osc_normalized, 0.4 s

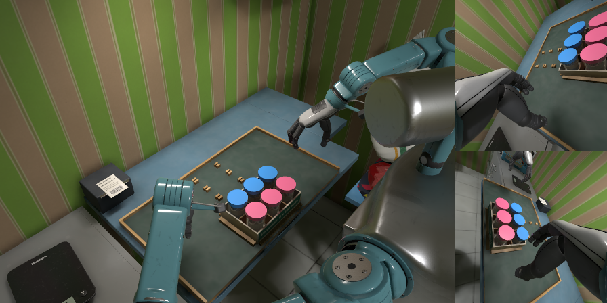R 404 -166 198, -1 -2 -100, 70 71 -2, 65, tips 15 7 125, 21 87 125, 4 87 125. L 483 246 164, 0 0 -100, -82 57 0, 65, tips 15 -7 124, 21 -87 125, 4 -87 125. Base. Camera 35 558 824, 53 -55 -64, -73 -68 -2

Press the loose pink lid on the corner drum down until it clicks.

[0.019, -0.057, -0.079, 0.020, -0.031, 0.002, -0.36, 0.000, 0.000, 0.000, 0.000, 0.000, 0.000, 0.000, 0.000, 0.000, 0.000, 0.000, 0.000, 0.000, 0.000, 0.000, -0.37, 0.000, 0.000, 0.000, 0.000, 0.000, 0.000, 0.000, 0.000, 0.000, 0.000, 0.000, 0.000]
